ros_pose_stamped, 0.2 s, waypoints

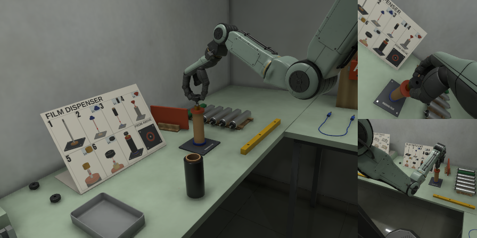R 580 367 226, 0 0 -100, 63 78 0, 32, tips 19 30 148, 31 82 150, 8 82 149, -14 51 67. Camera -444 449 538, 93 0 -37, -3 -100 -8
pose: {position: {x: 0.5802, y: 0.3672, z: 0.2257}, orientation: {x: 0.334, y: 0.943, z: 0.000, w: 0.001}}
gripper: {position: 0.0320}
thumb: {thumb_x: 0.0194, thumb_y: 0.0305, thumb_z: 0.1481}
index: {index_x: 0.0313, index_y: 0.0815, index_z: 0.1498}
middle: {middle_x: 0.0076, middle_y: 0.0816, middle_z: 0.1494}
ring: {ring_x: -0.0135, ring_y: 0.0513, ring_z: 0.0674}

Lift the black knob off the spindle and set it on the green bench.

pose: {position: {x: 0.5751, y: 0.3700, z: 0.2405}, orientation: {x: 0.321, y: 0.947, z: 0.000, w: 0.001}}
gripper: {position: 0.0170}
thumb: {thumb_x: 0.0224, thumb_y: 0.0590, thumb_z: 0.1392}
index: {index_x: 0.0291, index_y: 0.0666, index_z: 0.1457}
middle: {middle_x: 0.0081, middle_y: 0.0686, middle_z: 0.1445}
ring: {ring_x: -0.0135, ring_y: 0.0508, ring_z: 0.0676}
